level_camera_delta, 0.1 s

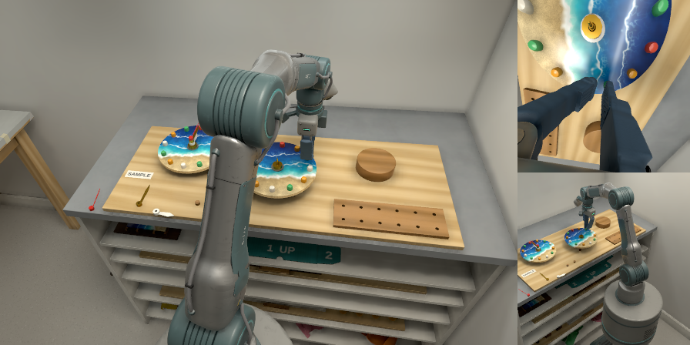R 102 689 766, 1 100 -1, 21 1 98, 13. Base. Camera 789, -4 71 71, 100 5 0

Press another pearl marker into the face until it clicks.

R499500500500500500500
